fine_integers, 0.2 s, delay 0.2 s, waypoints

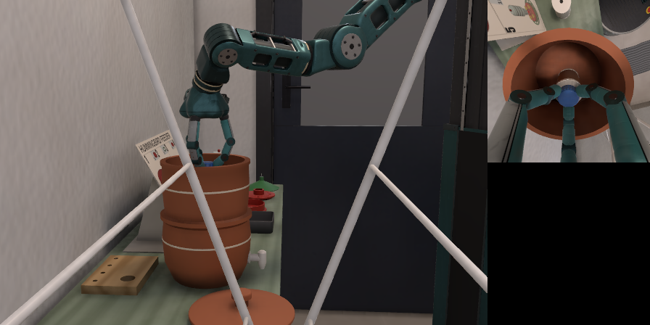R 620 4 247, 0 0 -100, -32 95 0, 27, tips 0 -22 152, 18 11 152, -19 11 152. Base. Camera 857 1001 418, -30 -94 -17, -95 31 -1
62005,409,24742,5156,-30952,4,2672,0,-2205,15223,1837,1061,15180,-1881,1086,15158,0,0,0

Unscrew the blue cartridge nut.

62016,460,24818,11742,-29098,8,1160,0,48,14067,-808,-437,13432,851,-454,13421,28,0,1
